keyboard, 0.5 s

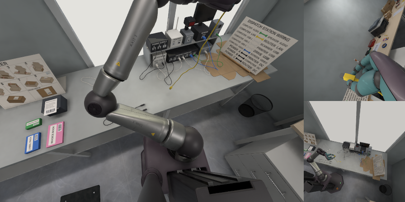R 244 80 410, 76 0 66, 66 0 -76, 3, tips 17 34 124, 16 59 125, 7 45 63, -10 43 55, -22 42 51. Base. Head -6 61. Camera 750, 0 87 49, 100 0 0

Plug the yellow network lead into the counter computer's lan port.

> x3
